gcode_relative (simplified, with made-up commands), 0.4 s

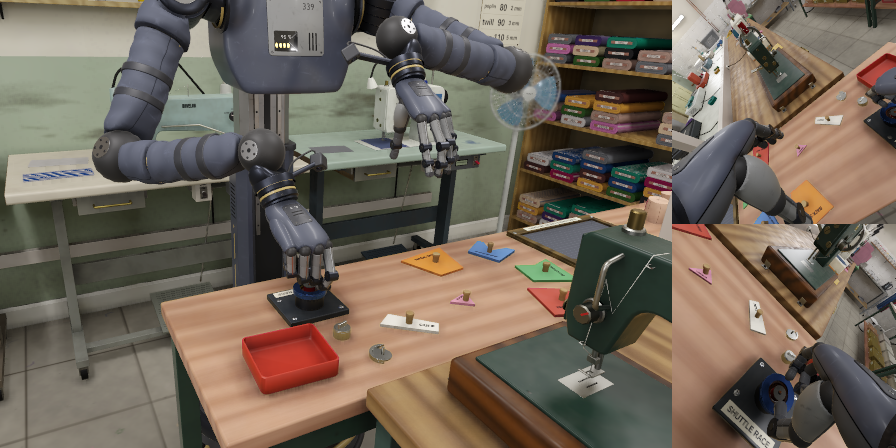R 523 -139 43, 0 0 -100, 97 25 0, 17, tips 17 25 106, 17 69 108, 6 43 74, -10 40 66, -22 40 59. L 465 76 213, 0 0 -100, -100 0 0, 96, tips 15 12 123, 21 -106 124, 4 -106 125, -13 -107 122, -28 -104 102. Camera 1187 -439 434, -83 43 -36, 44 90 4

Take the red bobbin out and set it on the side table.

T1 G91 G1 X-1.4 Y-0.1 Z-7.7 A0.0 B0.0 C0.0 S16.7
